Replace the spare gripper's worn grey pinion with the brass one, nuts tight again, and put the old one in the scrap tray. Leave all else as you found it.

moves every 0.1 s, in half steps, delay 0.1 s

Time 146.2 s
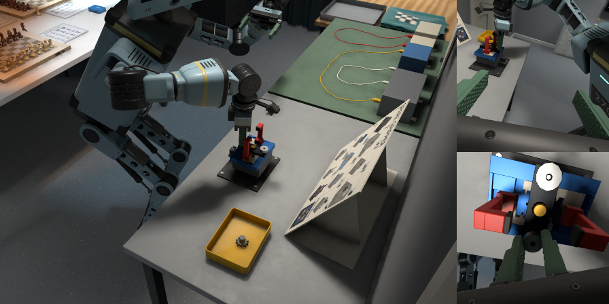C541 R510694483499600500493500400023e438630458 L522653587457522412410497544110e512700671

hold
R500502500500546498500
R500502500500592498500
R500502500500610500500
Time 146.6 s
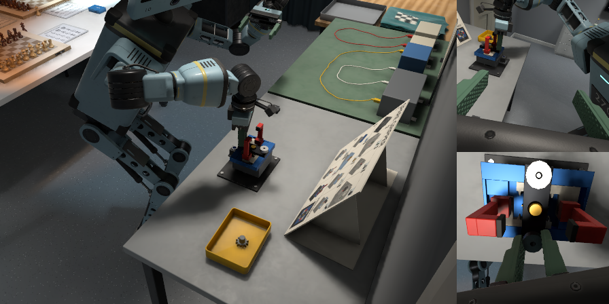C541 R510694483500600500470500404023e438630458 L522653587457522412410497544110e512700671

R500502500500612500500
R500502500500612500500e499486508
R500502500500612500500
R500502500500614500500
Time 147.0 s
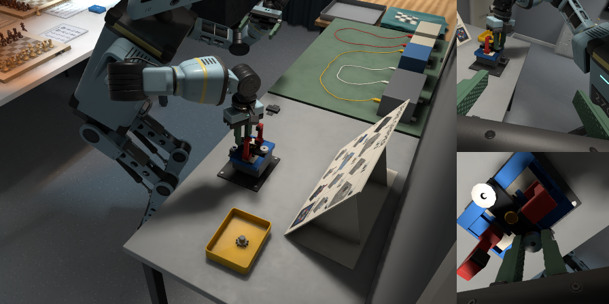C541 R510694483500600500409500458023e438626460 L522653588457522412410497544110e512700671

R502502500500612500500
R502502500500612498500
R502502500500612498500
R502502500500612498500
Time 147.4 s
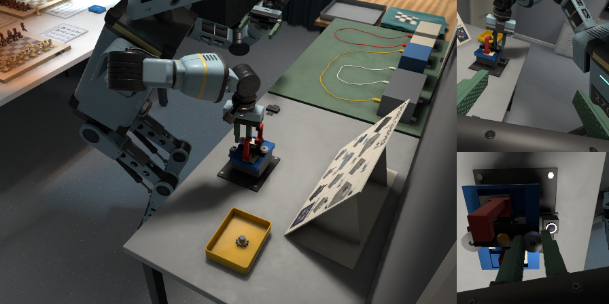C541 R510694483500600500408500540023e438621463 L522653587457522412410497544110e512700671

R502502500500612500500
R502502500500612500500
R502502500500612498500
R502500500500610498500
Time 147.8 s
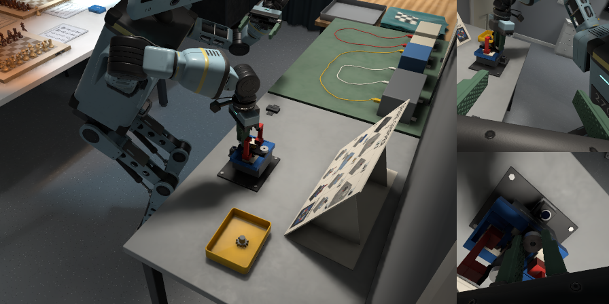C541 R510694483500600500468500595023e439615468 L522653587457522412410497544110e512700671

R502500500500610498500
R504500500500608498500e508474529
R504500500500604500500e505488514
R502500500500602500500e502498504
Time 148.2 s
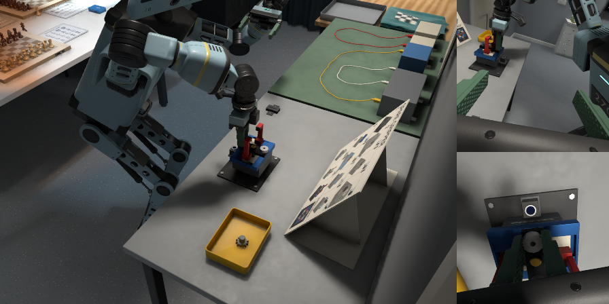C541 R510694483500600500547500588023e440608474 L522653588457522412410497544110e512700671

R502500500500600498500e498502496
R502500500500602498500e500500498
R502500500500602498500e502500500
R502500500500600498500e500502500
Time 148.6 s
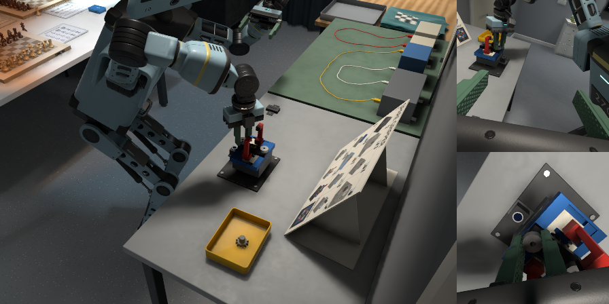C541 R510694483500600500595500531023e440608475 L522653587457522412410497544110e512700671

R502500500500602498500e502500502
R502500500500602498500e502498502
R502500500500602498500e500500500
R502500500500594498500e502496504
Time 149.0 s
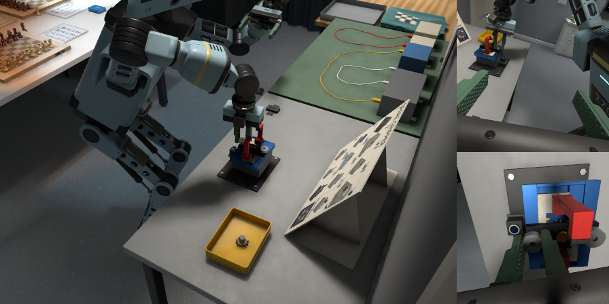C541 R510694483500600500594500466023e440607475 L522653587457522412410497544110e512700671

R502500500500560498500
R502500500500514498514e498504496
R502502500500456500507e489542455
R502502500500410500500e486562439
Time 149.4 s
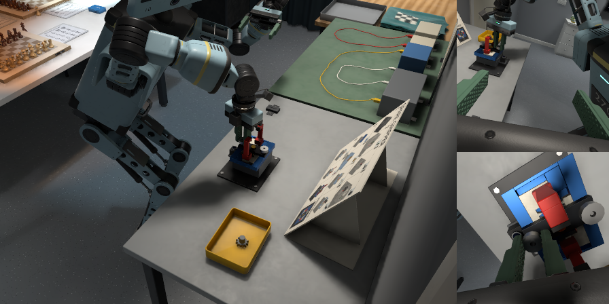C541 R510694483500600500574500433030e440607475 L522653588457522412410497544110e512700671

R500502496500392500500
R498500500500390500500
R500498502500390500500
R500500500500388500500
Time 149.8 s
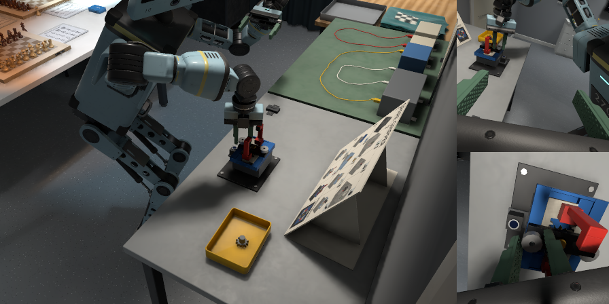C541 R510694483500600500600500505030e438618466 L522653588457522412410497544110e512700671

R500500498500388500500e498532478
R498502500500388500500
R500502500500390500500
R500500502500392500500
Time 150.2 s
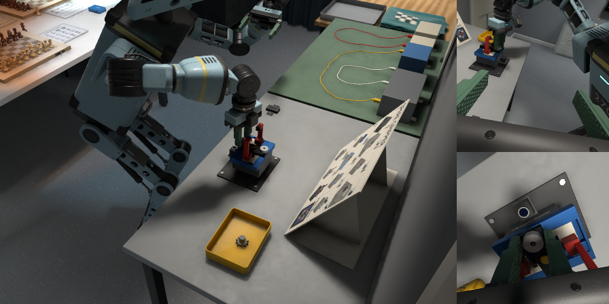C541 R510695483500600500563500578030e438624461 L522653587457522412410497544110e512700671

R500498500500390500500
R500500500500390500500
R500500500500390500500
R500500500500388500500
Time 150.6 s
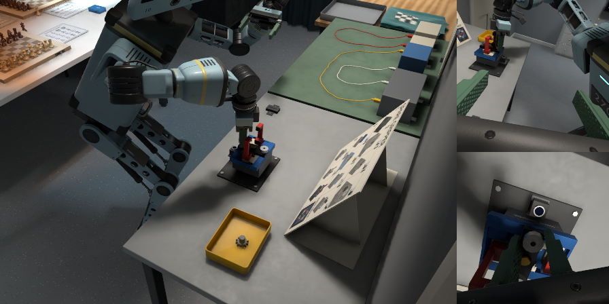C541 R510694483500600500486500599030e438627459 L522653587457522412410497544110e512700671

R500500500500388500500
R500500500500388500500
R500500500500388500500
R500500500500388500500
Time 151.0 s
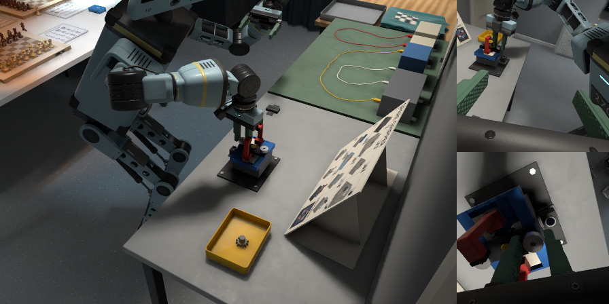C541 R510694483500600500417500556030e438630458 L522653587457522412410497544110e512700671

R500500500500388500500e503518492
R500502500500388502500
R500500500500388500500
R500500502500390500500
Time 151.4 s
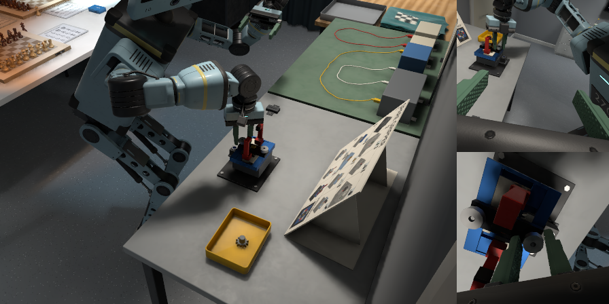C541 R510694483500600500403500475030e438634456 L522653587457522412410497544110e512700671

R500500502500388500500
R500500500500388500500e502516494
R500500498500388500500
R500500498500392500500
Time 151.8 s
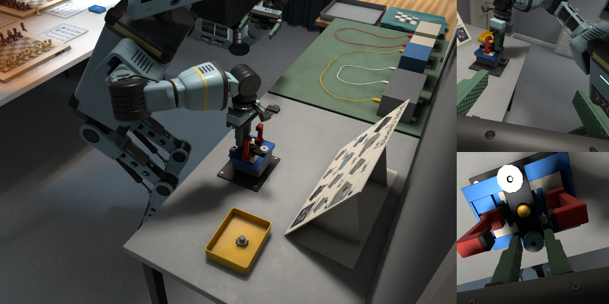C541 R510694483500600500453500412030e438636455 L522653588457522412410497544110e512700671

R500500502500430500500
R500500502
hold
R500500500500500500488
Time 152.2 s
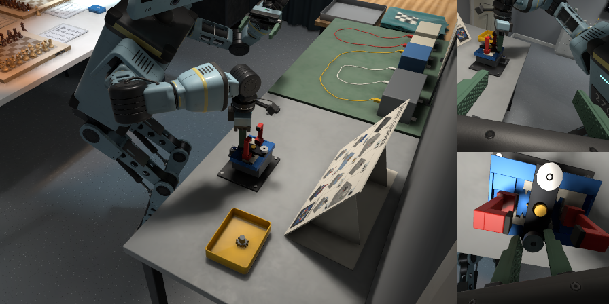C541 R510694483500600500493500400030e439637455 L522653588457522412410497544110e512700671

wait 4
R500500500500500500492
hold
hold
R500500500500546500500
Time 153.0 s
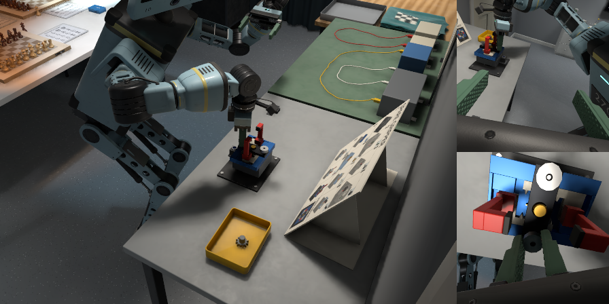C541 R510694483500600500493500400023e439637455 L522653587457522412410497544110e512700671

R500500500500594500500
R500500500500612500500e500494502
R500500500500612500500
R500500500500612500500
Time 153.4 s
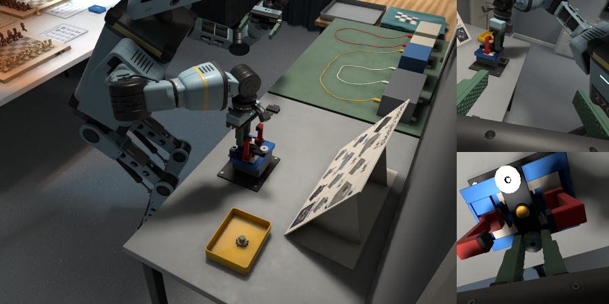C541 R510694483500600500434500425023e438636455 L522653587457522412410497544110e512700671

R500500500500610500500
R500500500500612500500e500492504
R500500500500614500500
R500500500500612500500
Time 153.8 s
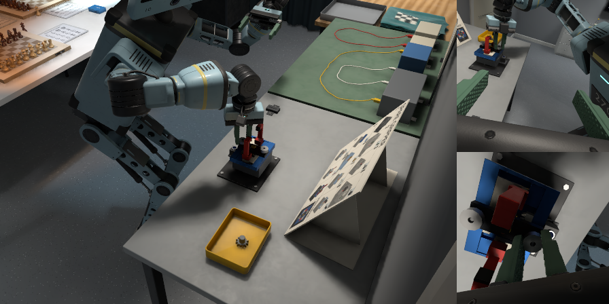C541 R510694483500600500400500499023e438633456 L522653587457522412410497544110e512700671

R500498500500612500500
R500498500500612500500e500488506
R500498500500610500500
R500498500500612500500
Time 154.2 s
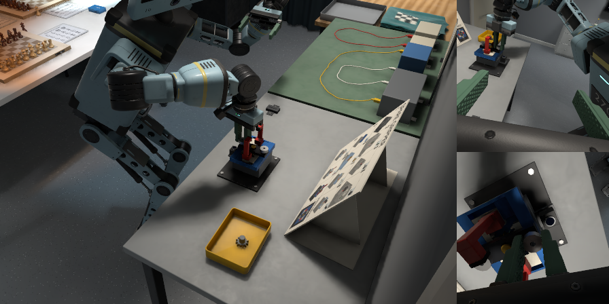C541 R510694483500600500432500573023e438630458 L522653587457522412410497544110e512700671

R500498500500614500500
R500498500500612500500e499484508
R500498500500612500500
R502498500500612500500
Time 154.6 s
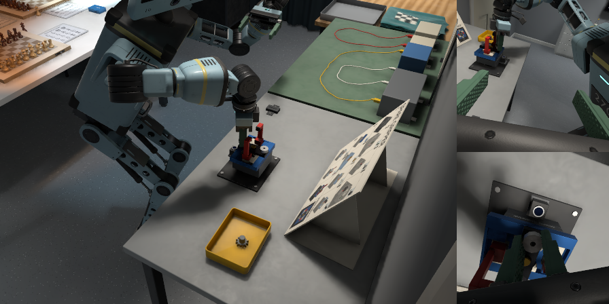C541 R510694483500600500509500600023e438627459 L522653587457522412410497544110e512700671

R502498500500612500500
R502498500500612500500e499476514
R502498500500612500500
R502498500500612500500
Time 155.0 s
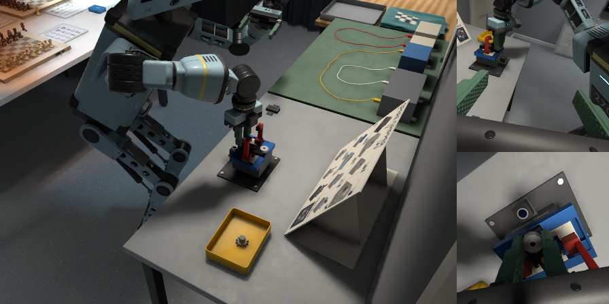C541 R510695483500600500580500560023e438622462 L522653587457522412410497544110e512700671

R502498500498612500500e501474518
R502498500498612498500
R502498500500612498500
R502498500500612500500
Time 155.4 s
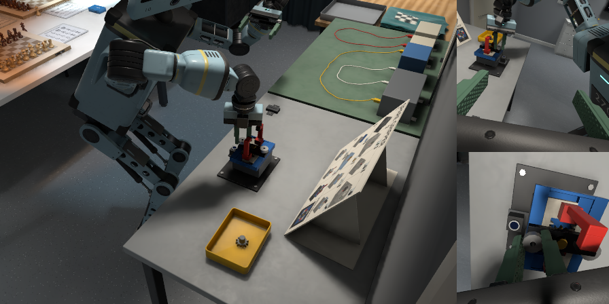C541 R510695483500600500598500481023e438616466 L522653587457522412410497544110e512700671

R502498500500604500500
R502498500500564498500
R502498500500516498515e498502498
R502498500500458500507e492534467
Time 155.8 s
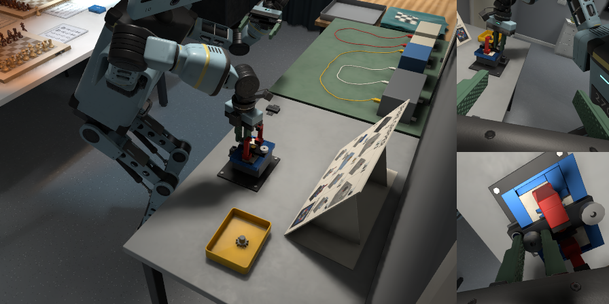C541 R510695483500600500571500429025e439610472 L522653588457522412410497544110e512700671

R498500500500412502500
R498502498500392500500
R500502500500388500500
R500500500500388500500e498532476
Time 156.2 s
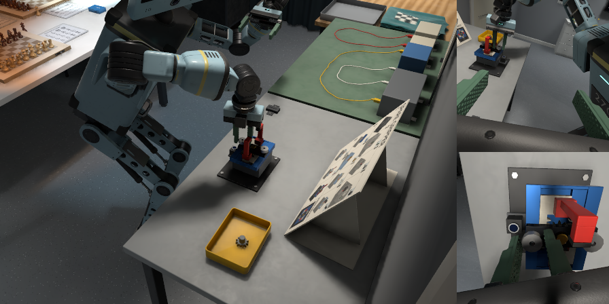C541 R510694483500600500599500485030e438617466 L522653587457522412410497544110e512700671

R500500500500388500500
R500502500500390500500
R500502500500392500500
R500500500500392500500
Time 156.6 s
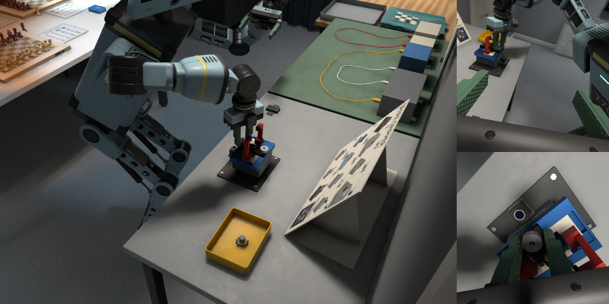C541 R510694483500600500578500563030e438623462 L522653587457522412410497544110e512700671

R500500500500392500500
R500500500500388500500
R500500500500388500500
R500500500500388500500
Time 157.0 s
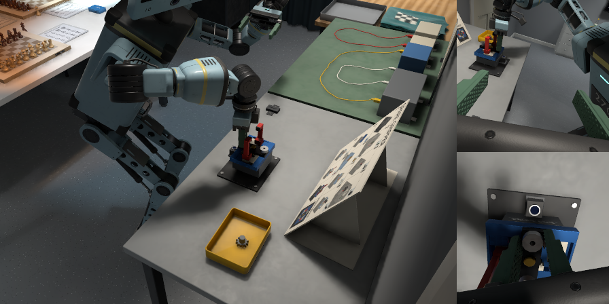C541 R510694483500600500507500600030e438627459 L522653587457522412410497544110e512700671

R498500500500388500500
R500500500500388500500
R500502500500388500500
R500500500500388500500e501518492
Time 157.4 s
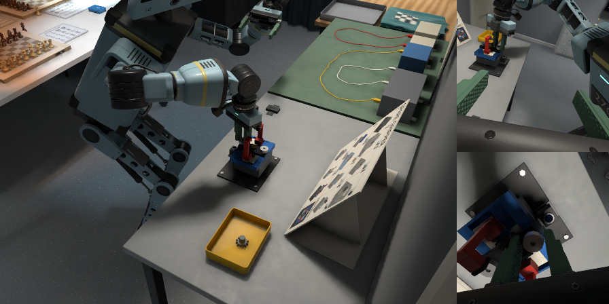C541 R510694483500600500430500572030e438630458 L522653587457522412410497544110e512700671

R500500500500388500500
R500500500500390500500
R500500500500388500500
R500500500500386500500e502516494
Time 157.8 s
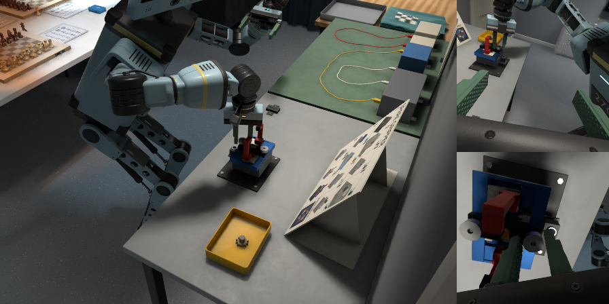C541 R510694483500600500400500497030e438633456 L522653587457522412410497544110e512700671

R500500500500388502500
R500502500500388500500
R500500502500388500500
R498500500500388500500e502512496
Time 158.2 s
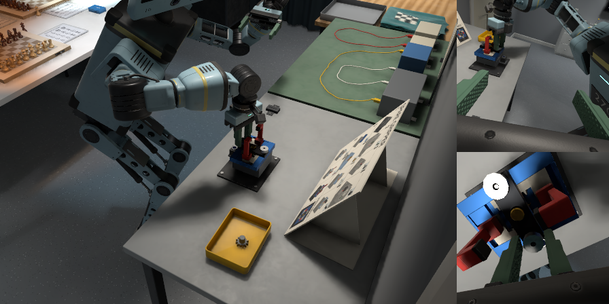C541 R510694483500600500436500423030e438636455 L522653587457522412410497544110e512700671

R500500500500394500500
R500502500500430500500
R500500500
hold
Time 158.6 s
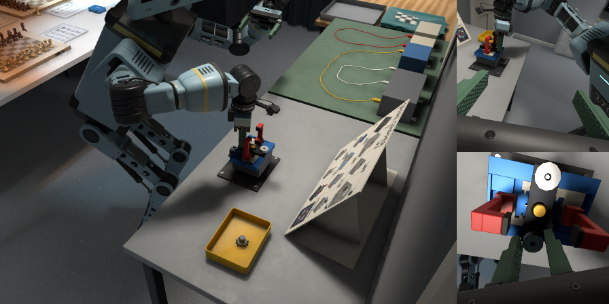C541 R510694483500600500493500400030e438637455 L522653587457522412410497544110e512700671

R500500500500500500488
hold
hold
hold
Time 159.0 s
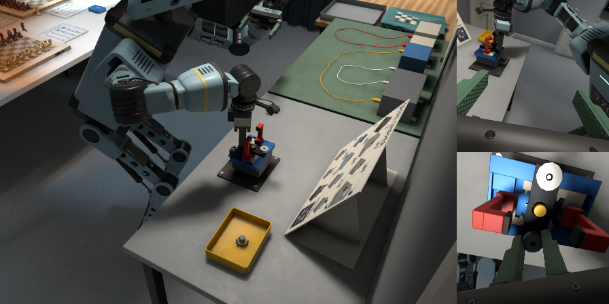C541 R510694483500600500493500400023e438637455 L522653587457522412410497544110e512700671

hold
R500500500500500500492
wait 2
R500500500500548500500
R500500500500594500500e502496502
R500500500500610500500
R500500500500612500500
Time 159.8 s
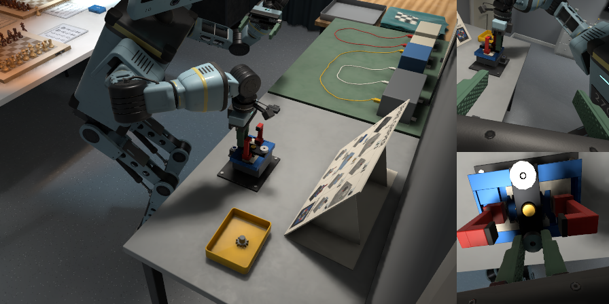C541 R510694483500600500451500413023e438637455 L522653587457522412410497544110e512700671

R500500500500612500500
R500500500500612500500e500490504
R500500500500612500500
R500500500500612500500
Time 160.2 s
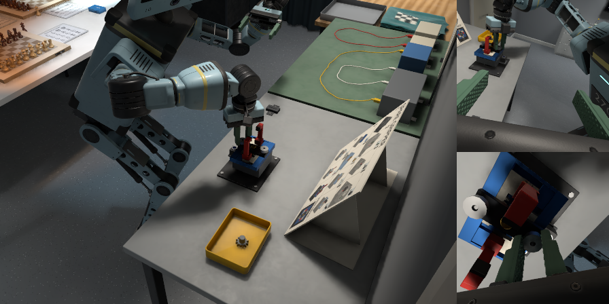C541 R510694483500600500403500478023e438634456 L522653587457522412410497544110e512700671

R500500500500612500500e500492504
R500500500500610500500
R500500500500612500500
R500500500500614500500
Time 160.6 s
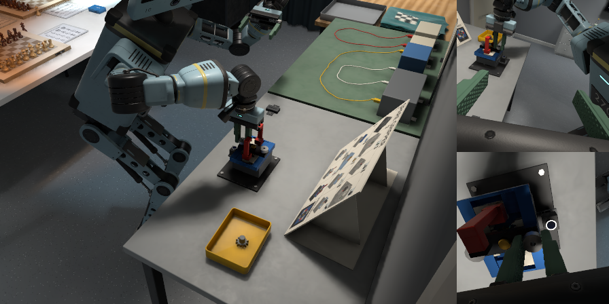C541 R510695483500600500418500557023e438632457 L522653587457522412410497544110e512701671

R500500500500612500500e498486506
R500500500500612500500
R500500500500610500500
R500498500500612500500e499484508
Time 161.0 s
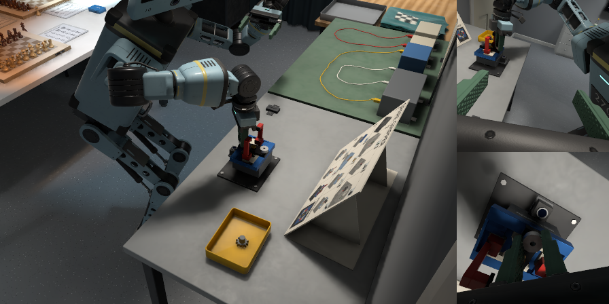C541 R510695483500600500488500599023e438628459 L522653587457522412410497544110e512700671

R500498500500612500500
R500498500500612500500
R500498500500612500500
R500498500500612500500
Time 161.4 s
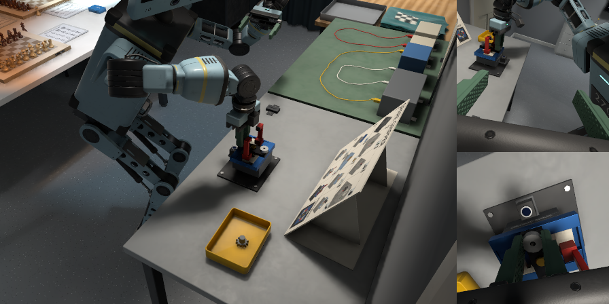C541 R510695483500600500566500575023e438624461 L522653587457522412410497544110e512700671

R502498500500612500500e501476516
R502498500500612500500
R502498500500612500500
R502498500500610500500e502472522
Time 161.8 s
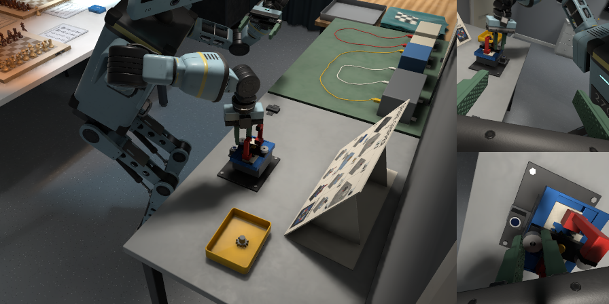C541 R510695483500600500600500502023e438619465 L522653587457522412410497544110e512700671

R502498500500612500500
R502498500498604500500
R502498500498566500500
R502498500500516500515
